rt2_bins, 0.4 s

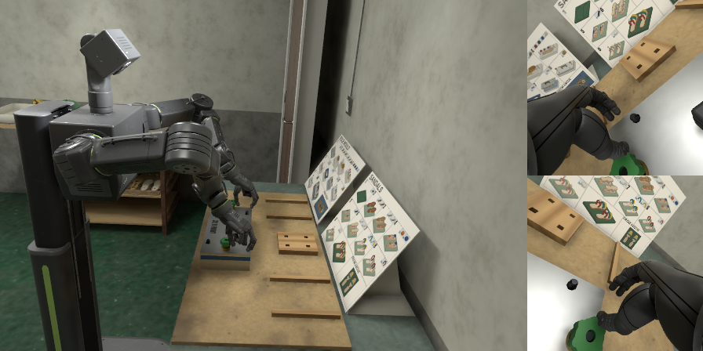R 467 -98 102, 0 0 -100, 97 -26 0, 36, tips 17 19 103, 20 67 105, 5 67 105, -8 34 55, -18 32 50. L 471 188 100, 0 0 -100, -100 0 0, 38, tips 8 -17 104, 20 -67 105, 5 -67 105, -9 -34 55, -18 -33 50. Base. Camera 486 -1098 714, 4 93 -36, 100 -2 6

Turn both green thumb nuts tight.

0 112 151 128 128 128 128 117 126 125 128 128 128 128 128 128 128 128 128 128 128 128 128 106 146 128 128 128 128 122 130 130 128 128 128 128 128 128 128 128 128 128 128 128 128 128 128 128
